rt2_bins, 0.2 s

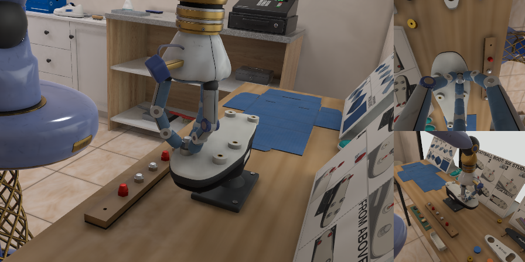R 522 -86 150, -1 0 -100, -82 58 1, 14, tips 0 -14 147, 15 8 147, -12 7 147. Base. Camera 703 -518 356, -34 86 -38, 91 40 8

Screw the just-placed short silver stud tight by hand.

0 127 128 128 128 128 112 255 128 130 127 124 127 126 131 126 126 128 128 128
